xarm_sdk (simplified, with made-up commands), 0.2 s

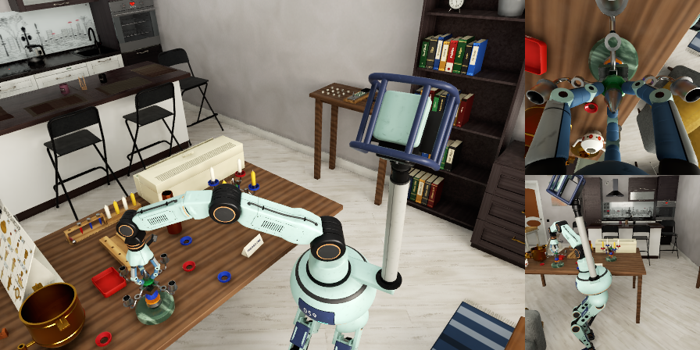R 313 -573 184, 0 -1 -100, 37 93 -1, 31, tips 0 -23 146, 21 12 147, -20 12 147. Base. Camera 927 393 1230, -71 -48 -52, -53 85 -6
arm.set_servo_cartesian([312.6, -573.3, 184.3, -179.6, -0.1, 158.4])
arm.set_gripper_position(186)
arm.move_thumb(0.0, -23.0, 146.3)
arm.move_index(20.6, 12.1, 146.8)
arm.move_middle(-20.5, 12.0, 146.6)
base.move(0.0, 0.0, 0.0)

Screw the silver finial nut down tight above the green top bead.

arm.set_servo_cartesian([312.8, -573.1, 184.4, -179.5, -0.3, 184.8])
arm.set_gripper_position(126)
arm.move_thumb(0.0, -19.1, 146.3)
arm.move_index(15.7, 9.1, 146.8)
arm.move_middle(-16.5, 9.0, 146.6)
